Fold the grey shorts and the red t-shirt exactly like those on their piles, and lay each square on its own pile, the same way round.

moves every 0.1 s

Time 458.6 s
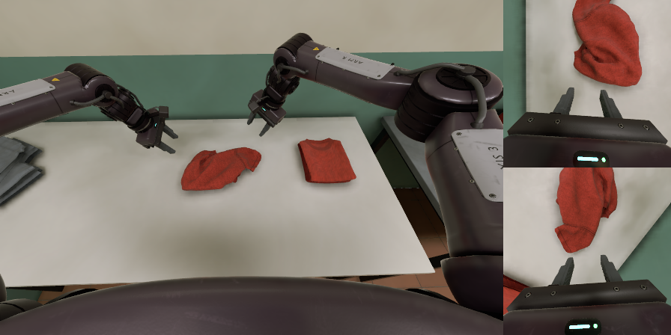C555 R506618378468594514431467565051e574541308 L435624365529593521499523403049e388539281 E500554

R493509500495516498500 L504499509497500504500
R493509500495516498500 L505500509497500503500
R492508500495516498500 L506500509497499503500
R492509499495515498500 L506500508497499504500
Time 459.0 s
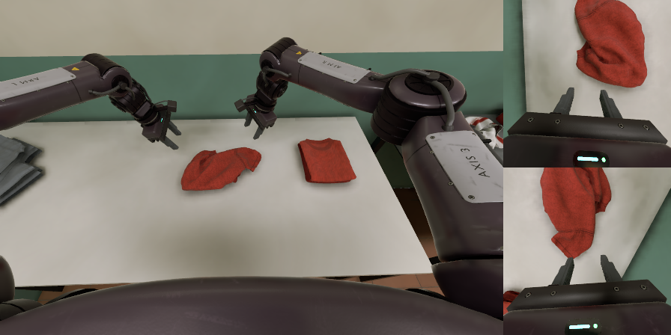C555 R503622378473595514446474580051e565544309 L436624369525595517498518402049e394538288 E500554

R493509499495515498500 L507500508497500504500
R494509500495516498500 L508501508497500503500
R493509500495516498500 L509502508497500503500
R493509499495516498500 L509502507497499503500
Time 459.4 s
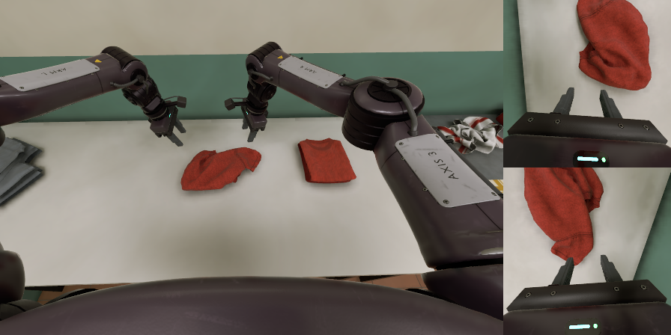C555 R498627379480597511469483594051e554547309 L440625374520597512498513401049e402537295 E500554

R493509499495516498500 L510503507497499503500
R495511497495516498500e454511490 L510503507497499504500
R495510497496515498500e450513485 L510503506497500504500
R494506499497514499500e459511486 L510503505498500503500
